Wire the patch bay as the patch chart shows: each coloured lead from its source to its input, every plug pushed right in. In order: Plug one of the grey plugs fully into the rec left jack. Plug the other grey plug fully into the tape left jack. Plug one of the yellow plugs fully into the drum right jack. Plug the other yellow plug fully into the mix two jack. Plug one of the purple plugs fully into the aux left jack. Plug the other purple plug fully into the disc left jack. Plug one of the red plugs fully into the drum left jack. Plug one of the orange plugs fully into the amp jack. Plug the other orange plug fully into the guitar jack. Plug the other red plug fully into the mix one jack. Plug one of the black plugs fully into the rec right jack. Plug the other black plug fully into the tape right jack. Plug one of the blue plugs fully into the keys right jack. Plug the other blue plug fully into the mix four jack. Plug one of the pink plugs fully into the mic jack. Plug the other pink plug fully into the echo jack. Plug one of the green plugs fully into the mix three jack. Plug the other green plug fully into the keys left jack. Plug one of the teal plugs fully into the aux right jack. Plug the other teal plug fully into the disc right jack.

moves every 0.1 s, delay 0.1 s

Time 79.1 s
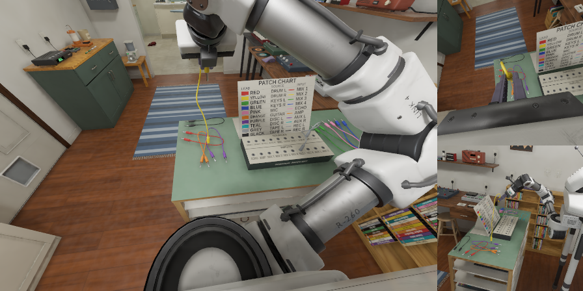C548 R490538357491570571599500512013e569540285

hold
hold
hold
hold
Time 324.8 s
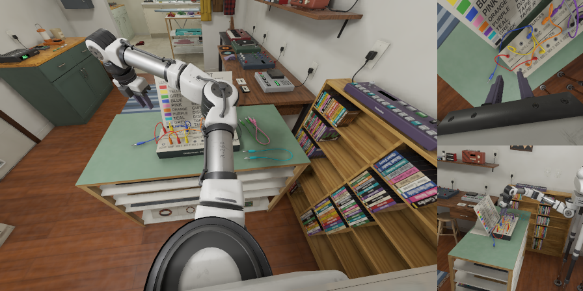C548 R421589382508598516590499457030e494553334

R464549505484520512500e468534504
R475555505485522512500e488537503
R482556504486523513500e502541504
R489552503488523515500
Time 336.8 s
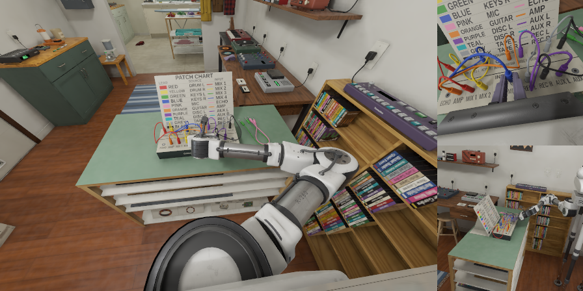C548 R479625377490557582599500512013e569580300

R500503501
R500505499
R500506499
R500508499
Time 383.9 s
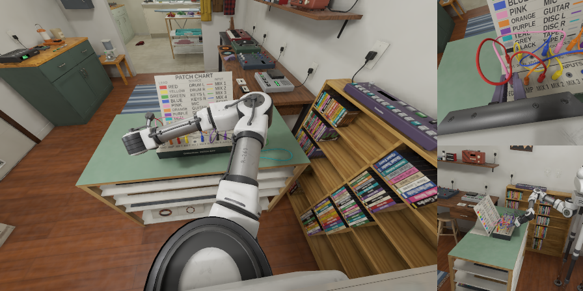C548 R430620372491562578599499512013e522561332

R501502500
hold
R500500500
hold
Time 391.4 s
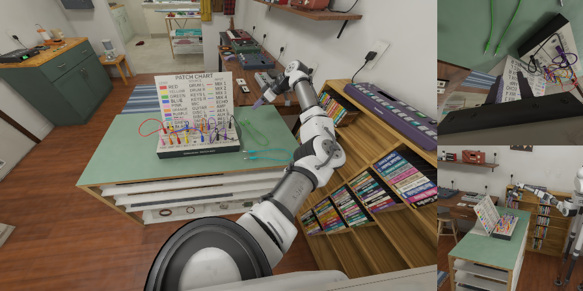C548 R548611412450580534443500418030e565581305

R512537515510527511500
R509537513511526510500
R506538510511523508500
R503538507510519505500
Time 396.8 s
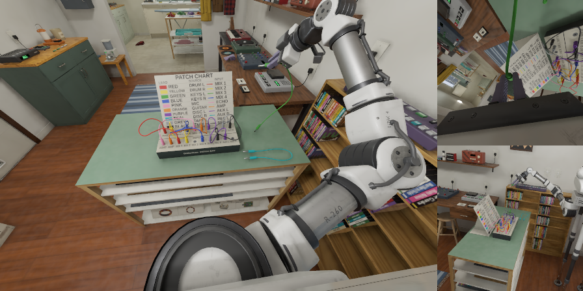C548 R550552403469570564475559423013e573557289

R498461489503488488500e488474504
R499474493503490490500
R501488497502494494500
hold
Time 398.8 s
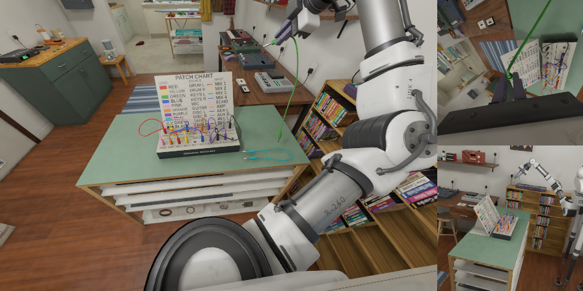C548 R549534398470573561503564424013e568545291

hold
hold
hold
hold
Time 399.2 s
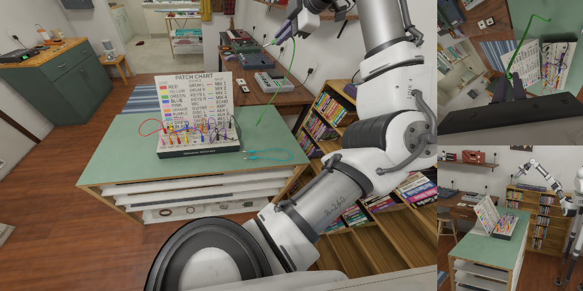C548 R549534398470573561503564424013e568545291

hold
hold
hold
R499500501 B500499500
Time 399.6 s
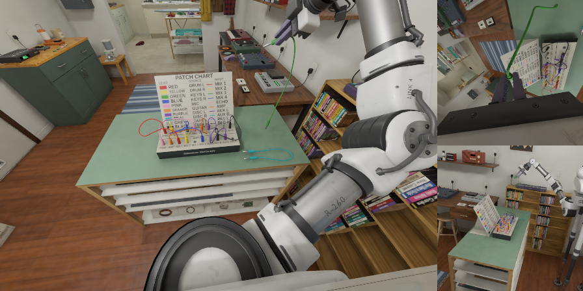C548 R549534398470573561503564424013e568545291

R497500501 B499498500
R496500501 B499496500
R495500500 B498495500
R495500501 B498495500
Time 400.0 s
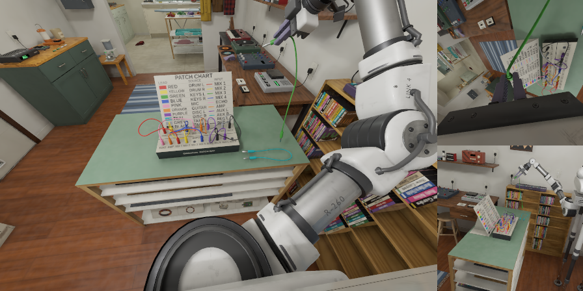C548 R548534398470573561503564424013e568545291

R494500501 B498494500
R492500501 B498493500
R491500502 B498492500
R491500502 B497491499
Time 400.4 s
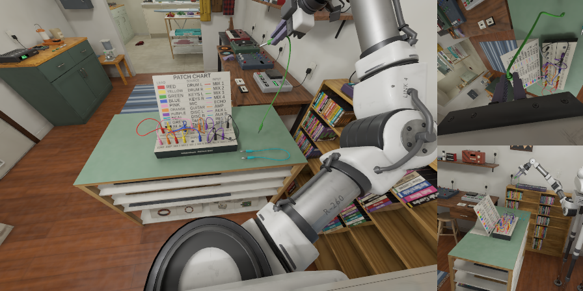C548 R545534399470573561503564424013e567545292

R490500502 B497490499
R489500502 B496490500
R488500502 B496489500
R487499502 B496488500
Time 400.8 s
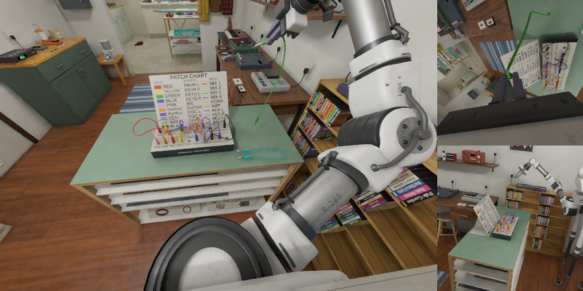C548 R540534400470573561503564423013e567545293

R487499503e496495502 B496487500
R486500503 B496487500
R485500503 B496486499
R484500503 B496485499
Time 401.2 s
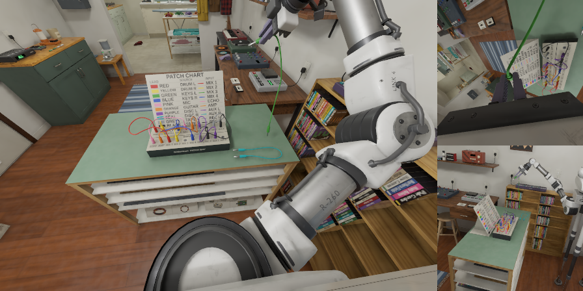C548 R535533401470573561503564424013e565543294

R485500503 B495485500
R484500503 B495485500
R483500503 B495484500
R483500503 B495484500
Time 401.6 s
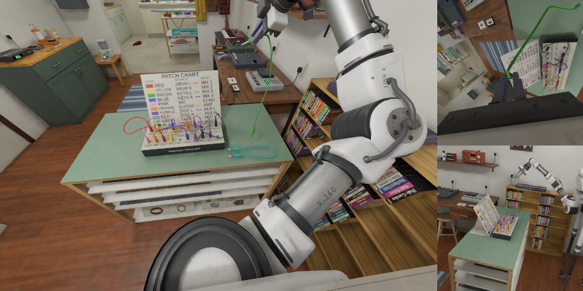C548 R529533402470573561503564424013e563543296

R484500503 B494483500
R482499503e494494504 B494483499
R481500503 B495483499
R482500503 B495484499
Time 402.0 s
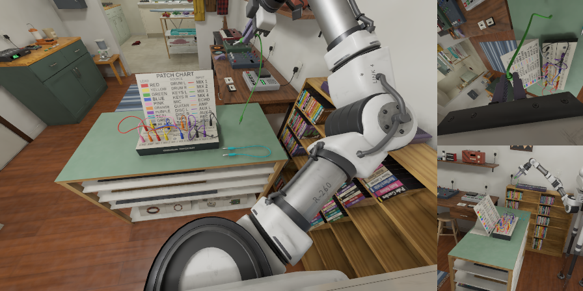C548 R521533404470573561503564424013e561542298

R482501504 B495483500
R482500503 B494483500
R483499503 B494483500
R483500503 B494484499
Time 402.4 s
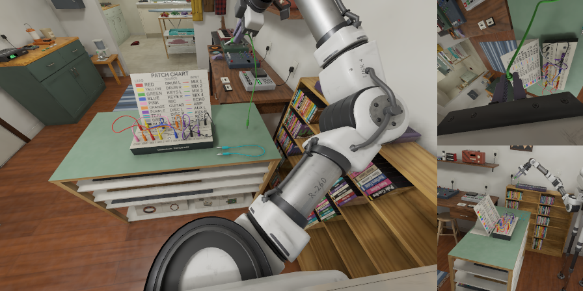C548 R513533405470573561503564424013e559541301

R482500503 B495484499
R483500503 B495484500
R484500503e493494505 B495484500
R483500503 B495484500
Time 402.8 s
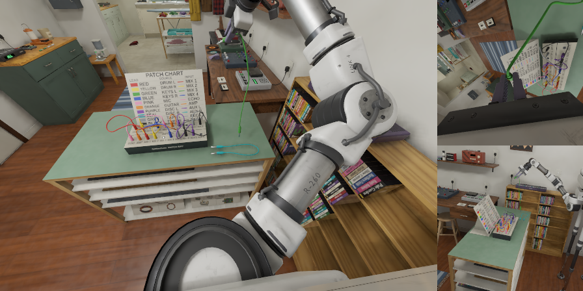C548 R506533407470573561503564424013e556539303

R484499503 B495485500
R485500503 B496485500
R485500503 B496486499
R486500503500499499500 B496487499
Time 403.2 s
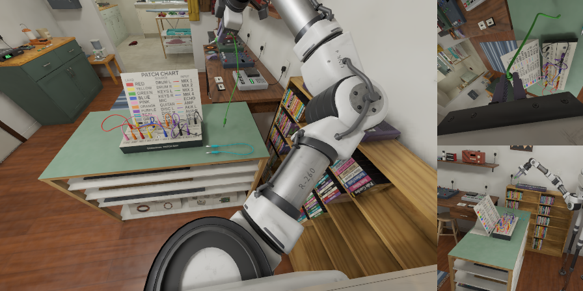C548 R500534408470573561503564424013e553539305

R487500502 B495488500
R487500502500500500500 B496488500
R488500502 B496488500
R489500502 B497489500
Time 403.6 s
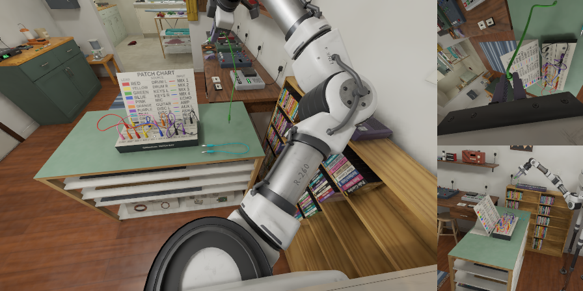C548 R494534409470574560504564424013e550538308

R490500502e494495502 B497490500
R491499502 B497491499
R492499502 B497492499
R493500501 B498493500
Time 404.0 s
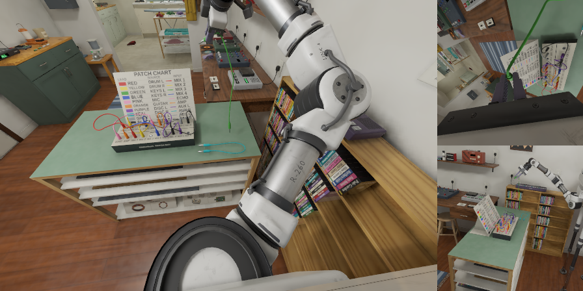C548 R489533410470574560504564423013e547536309

R493500501 B498494500
R494500501 B499495500
R496500501 B499496500
R497500501 B499497500
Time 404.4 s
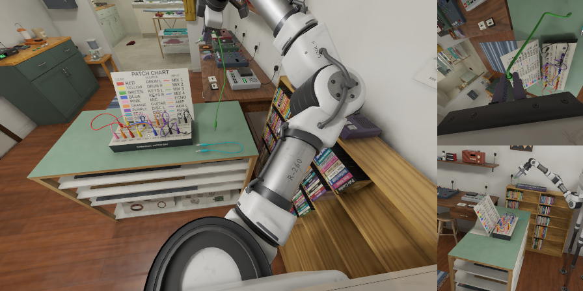C548 R487533410470574560503564423013e546536310

hold
B499499500
R499500500
hold
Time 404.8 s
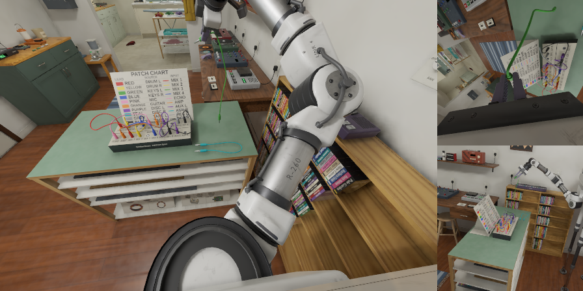C548 R486533411470574561503564423013e545536310

hold
R500500500
hold
hold
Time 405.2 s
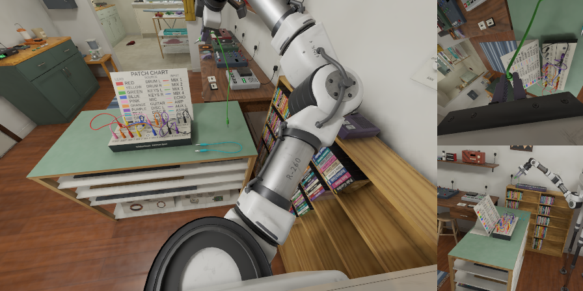C548 R486533411470574561503564423013e545536310

hold
hold
hold
hold
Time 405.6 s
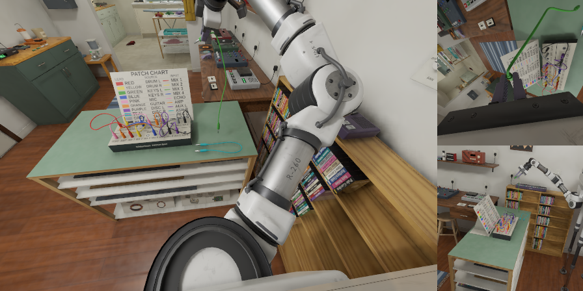C548 R486533411470574561503564423013e545536310

hold
hold
hold
hold
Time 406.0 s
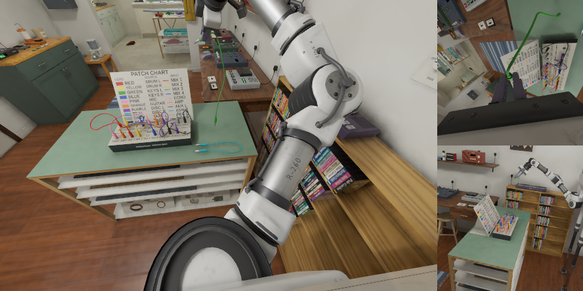C548 R486533411470574561503564423013e545536310

hold
hold
hold
hold
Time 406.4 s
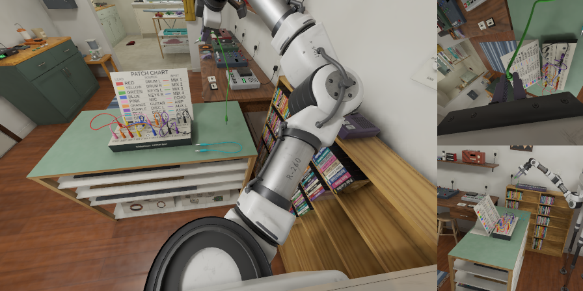C548 R486533411470574561503564423013e545536310

R500500498
R500500490501497497500e505504499
R501500480502493493500e509510499
R500500463502491491500e516516496
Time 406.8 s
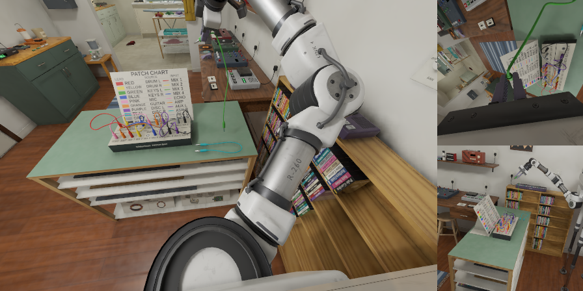C548 R486533409470574560506565424013e546537310

R499500449502490490500
R497502439502489489500
R493505436502488488500
R488508436502488488500e519498478
